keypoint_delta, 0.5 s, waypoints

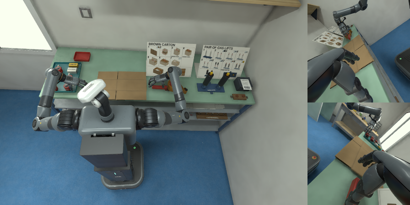R 113 1142 818, -17 98 1, -98 -17 -3, 96, tips 17 -13 122, 29 106 123, 6 107 125, -18 107 121. L -500 1132 747, 17 99 0, -98 17 -9, 96, tips 17 13 122, 29 -106 123, 6 -107 125, -18 -107 121. Base. Camera 2044, 7 86 50, 100 -8 0

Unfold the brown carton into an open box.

R500500500t500500500i500500500m500500500r500500500 L510513506501500508502499490 B500500500
